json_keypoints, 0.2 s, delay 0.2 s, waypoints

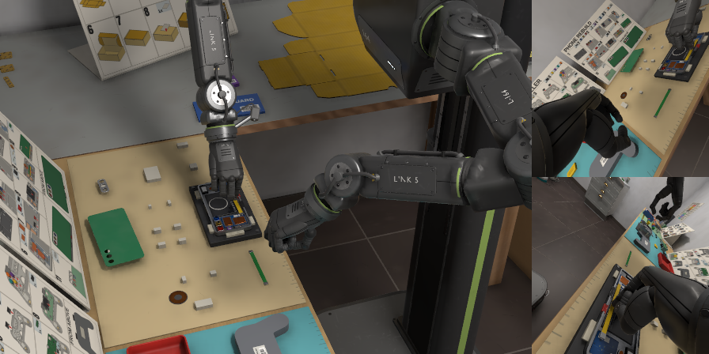R 415 -9 32, 1 0 -100, 9 100 0, 0, tips 18 37 68, 15 39 104, 6 36 63, -9 34 55, -19 33 50. L 396 271 127, 0 0 -100, -92 38 0, 1, tips 14 -29 91, 15 -49 92, 6 -36 62, -8 -34 55, -18 -33 49. Base. Camera 749 1248 1084, -24 -75 -61, -95 31 0
{"right": {"points": [414.1, -9.5, 152.1, 413.8, -19.4, 32.1, 415.5, 0.6, 32.1], "thumb": [17.8, 36.8, 67.7], "index": [14.7, 38.8, 104.1], "middle": [5.6, 36.4, 62.7], "ring": [-8.6, 33.8, 55.5], "little": [-18.6, 32.6, 50.2]}, "left": {"points": [396.1, 271.8, 247.4, 386.8, 275.2, 127.3, 406.0, 267.2, 127.4], "thumb": [14.2, -29.2, 90.8], "index": [15.1, -49.2, 92.2], "middle": [5.6, -36.2, 62.3], "ring": [-7.9, -33.7, 55.3], "little": [-18.3, -32.9, 49.5]}, "base": [0.0, 0.0, 0.000]}

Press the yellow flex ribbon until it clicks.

{"right": {"points": [417.8, -7.6, 171.9, 416.7, -18.2, 51.9, 418.5, 1.7, 51.8], "thumb": [17.7, 37.0, 67.7], "index": [14.2, 41.1, 105.2], "middle": [5.7, 35.9, 62.8], "ring": [-8.6, 33.8, 55.4], "little": [-18.6, 32.8, 50.7]}, "left": {"points": [396.0, 271.5, 247.3, 387.1, 274.8, 127.2, 405.5, 267.1, 127.3], "thumb": [14.3, -29.5, 90.8], "index": [14.7, -49.0, 92.0], "middle": [5.6, -36.3, 61.5], "ring": [-7.9, -33.8, 54.8], "little": [-18.1, -32.9, 48.8]}, "base": [0.0, -0.4, 0.000]}
